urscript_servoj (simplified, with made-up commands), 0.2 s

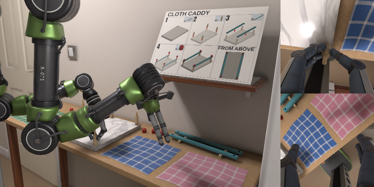R joints 50 -15 138 55 -106 98, 359 -371 172, 34 -6 -94, -61 -77 -17, 126, tips 0 -75 146, 12 74 147, -12 74 147. L joints -41 -2 112 27 -85 136, 349 -71 65, -2 5 -100, 2 -100 -5, 8, tips 0 13 145, 12 -10 146, -12 -15 147. Torso joints 664. Base. Camera -332 -792 501, 79 56 -24, 58 -81 1
right: servoj([0.8739, -0.2551, 2.4059, 0.9613, -1.8483, 1.7091])
right: rq_move(0)
right: set_thumb([0.000, -0.075, 0.146])
right: set_index([0.012, 0.074, 0.147])
right: set_middle([-0.012, 0.074, 0.147])
left: servoj([-0.7100, -0.0406, 1.9603, 0.4777, -1.4775, 2.3693])
left: rq_move(238)
left: set_thumb([0.000, 0.013, 0.145])
left: set_index([0.012, -0.010, 0.146])
left: set_middle([-0.012, -0.015, 0.147])
set_torso([0.664])
set_base([0.000, 0.000, 0.0000])

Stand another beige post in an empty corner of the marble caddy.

right: servoj([0.8742, -0.2549, 2.4070, 0.9617, -1.8490, 1.7098])
left: servoj([-0.7082, -0.0433, 1.9562, 0.4801, -1.4715, 2.3645])
left: rq_move(229)
left: set_thumb([0.000, 0.016, 0.145])
left: set_index([0.012, -0.014, 0.146])
left: set_middle([-0.012, -0.018, 0.147])
set_base([0.000, 0.000, 0.0003])
